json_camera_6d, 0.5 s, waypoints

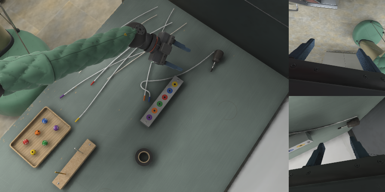R 142 -137 1155, 85 35 39, 38 -92 0, 66. L -238 -766 1070, -2 28 96, -71 68 -21, 110. Camera 1135, 2 -28 -96
{"right": {"position": [0.142, -0.137, 1.155], "rotation": [-0.362, -0.150, 0.920, 0.383, -0.924, 0.000], "gripper": 0.066}, "left": {"position": [-0.238, -0.766, 1.070], "rotation": [0.709, 0.681, -0.184, -0.705, 0.676, -0.215], "gripper": 0.110}}

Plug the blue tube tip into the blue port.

{"right": {"position": [0.094, -0.100, 1.138], "rotation": [-0.285, -0.342, 0.895, 0.753, -0.658, -0.012], "gripper": 0.046}, "left": {"position": [-0.237, -0.765, 1.069], "rotation": [0.708, 0.682, -0.184, -0.706, 0.675, -0.215], "gripper": 0.110}}
